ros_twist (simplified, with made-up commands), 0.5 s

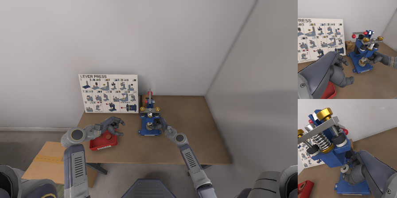R 487 -11 75, 19 86 -47, 98 -22 0, 14, tips 15 26 124, 15 66 125, 7 45 63, -10 42 56, -22 42 51. L 400 148 172, -1 -64 -76, -100 1 0, 27, tips 15 -18 125, 15 -75 125, 7 -44 74, -10 -41 66, -21 -39 60. Base. Head 0 49. Camera 110 0 752, 66 0 -75, 0 -100 0

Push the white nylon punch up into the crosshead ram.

right_twist: {linear: {x: 0.002, y: 0.001, z: 0.011}, angular: {x: 0.00, y: 0.00, z: 0.00}}
right_gripper: {position: 0.000}
right_thumb: {thumb_x: 0.000, thumb_y: 0.000, thumb_z: 0.000}
right_index: {index_x: 0.000, index_y: 0.000, index_z: 0.000}
right_middle: {middle_x: 0.000, middle_y: 0.000, middle_z: 0.000}
right_ring: {ring_x: 0.000, ring_y: 0.000, ring_z: 0.000}
right_little: {little_x: 0.000, little_y: 0.000, little_z: 0.000}
left_twist: {linear: {x: 0.000, y: 0.000, z: 0.000}, angular: {x: 0.00, y: 0.00, z: 0.00}}
left_gripper: {position: 0.027}
left_thumb: {thumb_x: 0.000, thumb_y: 0.000, thumb_z: 0.000}
left_index: {index_x: 0.000, index_y: 0.000, index_z: 0.000}
left_middle: {middle_x: 0.000, middle_y: 0.000, middle_z: 0.000}
left_ring: {ring_x: 0.000, ring_y: 0.000, ring_z: 0.000}
left_little: {little_x: 0.000, little_y: 0.000, little_z: 0.000}
cmd_vel: {linear: {x: 0.000, y: 0.000}, angular: {z: 0.000}}
head: {pan: 0.00, tilt: 0.00}
